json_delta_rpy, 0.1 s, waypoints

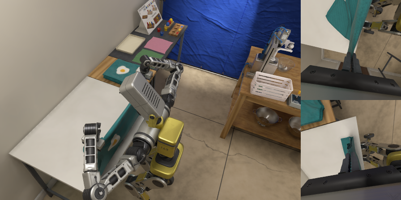R 266 -331 288, 5 0 -100, -100 1 -5, 4. L 269 282 289, 5 -1 -100, -100 0 -5, 4. Base. Camera -224 756 1385, 25 -64 -73, -91 -41 4

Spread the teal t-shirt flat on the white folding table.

{"right": {"position": {"x": 0.3, "y": 0.0, "z": -0.9}, "rotation": {"roll": 0.0, "pitch": 0.3, "yaw": 0.0}, "grip": 0.05}, "left": {"position": {"x": 0.3, "y": 0.3, "z": -0.2}, "rotation": {"roll": 0.1, "pitch": 0.6, "yaw": 0.0}, "grip": 0.00}, "base": {"forward": -0.6, "left": 0.0, "turn_left": 0.0}}
